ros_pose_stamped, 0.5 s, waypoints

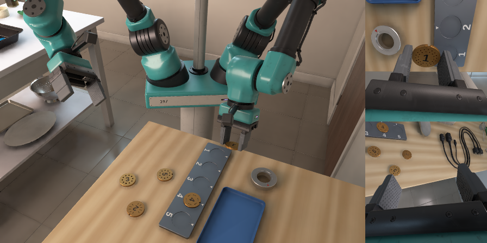R 563 -346 249, 77 41 -49, 64 -49 60, 94. L 578 30 95, 32 -11 -94, -65 -75 -13, 44. Camera 1143 -146 637, -77 5 -63, 6 100 0
right_pose: {position: {x: 0.5626, y: -0.3460, z: 0.2487}, orientation: {x: 0.700, y: 0.503, z: 0.502, w: 0.068}}
right_gripper: {position: 0.0940}
left_pose: {position: {x: 0.5784, y: 0.0304, z: 0.0946}, orientation: {x: -0.921, y: 0.351, z: -0.170, w: 0.004}}
left_gripper: {position: 0.0438}

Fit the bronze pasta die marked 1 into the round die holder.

right_pose: {position: {x: 0.5626, y: -0.3462, z: 0.2487}, orientation: {x: 0.700, y: 0.503, z: 0.502, w: 0.068}}
left_pose: {position: {x: 0.6226, y: 0.0978, z: 0.0823}, orientation: {x: -0.996, y: -0.009, z: -0.092, w: -0.005}}
left_gripper: {position: 0.0336}
